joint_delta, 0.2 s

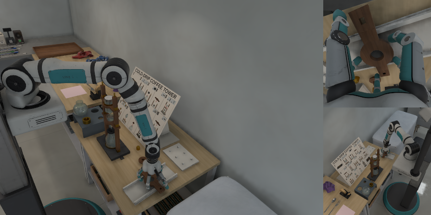R joints 34 79 84 0 17 -147, 489 -286 34, 0 0 -100, -39 92 0, 149, tips 0 -101 142, 50 -17 147, 31 43 147, -55 76 144, -50 -16 147. Torso joints 882. Base. Camera 20 -925 1012, 52 66 -54, 81 -59 6

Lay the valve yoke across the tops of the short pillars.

R500500500500500500497t500500500i494502500m496494500r498502499l506502500 B500500500
